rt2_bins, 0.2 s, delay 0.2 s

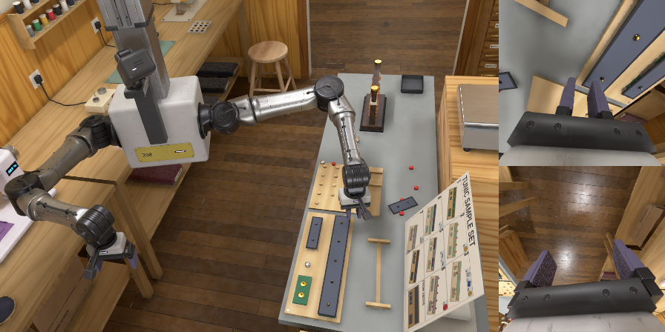R 576 -71 236, 0 0 -100, 0 -100 0, 94. L 319 645 67, -1 0 -100, 2 -100 0, 23. Base. Camera 1348 426 1243, -74 -8 -66, 1 99 -12

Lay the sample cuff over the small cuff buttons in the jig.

0 128 128 128 128 128 128 0 122 166 127 129 129 150 192 128 128 128
